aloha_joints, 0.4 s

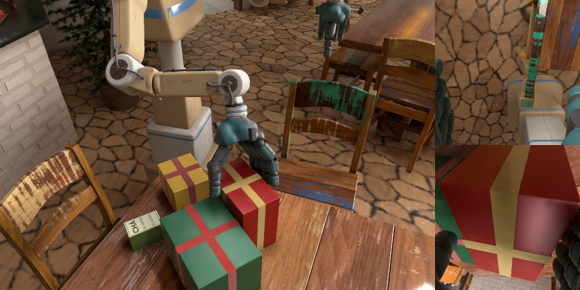R joints 10 47 87 22 -87 -49, 492 -630 968, 18 -42 -89, 67 71 -20, 137, tips 0 -82 181, 43 80 183, 14 80 183, -14 80 183, -43 80 183. L joints 50 14 60 16 -108 98, 654 241 1028, 0 0 -100, 0 -100 0, 156, tips 0 97 180, 43 -93 183, 14 -93 183, -14 -93 183, -43 -93 183. Torso joints 671. Camera 675 -1293 1636, -27 74 -62, 95 31 -5
[0.880, 0.240, 1.042, 0.276, -1.890, 1.710, 1.00, 0.000, 0.097, 0.180, 0.043, -0.093, 0.183, 0.014, -0.093, 0.183, -0.014, -0.093, 0.183, -0.043, -0.093, 0.183, 0.178, 0.824, 1.527, 0.377, -1.515, -0.860, 0.88, 0.000, -0.082, 0.181, 0.043, 0.080, 0.183, 0.014, 0.080, 0.183, -0.014, 0.080, 0.183, -0.043, 0.080, 0.183, 0.671]

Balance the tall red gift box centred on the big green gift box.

[0.879, 0.241, 1.043, 0.277, -1.891, 1.710, 1.00, 0.000, 0.097, 0.180, 0.043, -0.093, 0.183, 0.014, -0.093, 0.183, -0.014, -0.093, 0.183, -0.043, -0.093, 0.183, 0.188, 0.795, 1.464, 0.347, -1.457, -0.882, 0.84, 0.000, -0.081, 0.180, 0.043, 0.078, 0.184, 0.014, 0.078, 0.184, -0.014, 0.078, 0.184, -0.043, 0.078, 0.184, 0.671]
